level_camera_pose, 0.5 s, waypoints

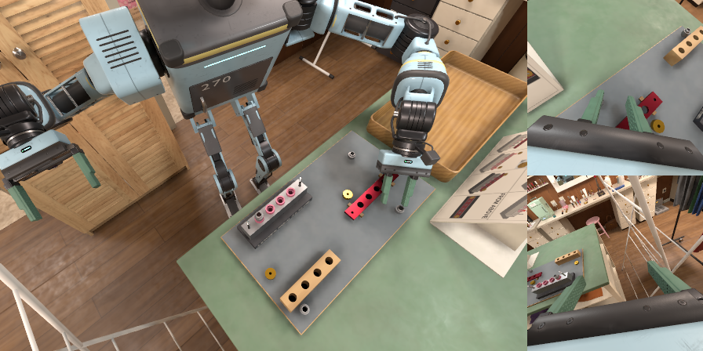R -409 453 237, 50 48 -72, -84 8 -53, 110. L 304 629 305, -11 76 -64, -99 0 16, 40. Base. Camera 702, -4 85 52, 100 5 0
R398613309550548428416508447110 L576657326489576436401500516040 B500500500

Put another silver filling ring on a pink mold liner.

L584659327489576436401500516040
